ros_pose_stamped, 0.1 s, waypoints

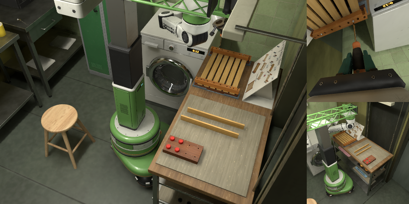R 377 567 1093, 11 62 -78, -98 18 0, 33. Base. Camera 673 -1287 2311, -28 62 -73, 91 40 -1
pose: {position: {x: 0.3774, y: 0.5674, z: 1.0934}, orientation: {x: -0.603, y: 0.725, z: 0.214, w: 0.255}}
gripper: {position: 0.0334}
base: {forward: 0.0000, left: 0.0000, turn_left: 0.000}

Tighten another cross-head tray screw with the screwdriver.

pose: {position: {x: 0.3783, y: 0.5665, z: 1.0911}, orientation: {x: -0.596, y: 0.731, z: 0.212, w: 0.256}}
gripper: {position: 0.0000}
base: {forward: 0.0000, left: 0.0002, turn_left: 0.000}
